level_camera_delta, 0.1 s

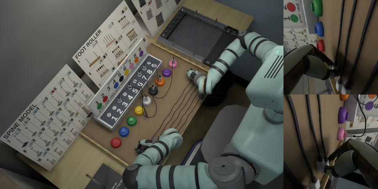R 224 1249 737, 39 71 59, -84 0 55, 3, tips 11 27 104, 13 50 106, 6 37 62. L -74 1250 296, -41 71 -57, 81 0 -58, 1, tips 12 -30 106, 13 -51 106, 5 -36 62. Base. Camera 1273, -5 90 44, 100 5 0

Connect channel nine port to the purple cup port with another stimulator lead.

R500497500498501501497t502505499i501493497m500500500 L500496500501500499499t502487494i503512494m500500498 B500500500
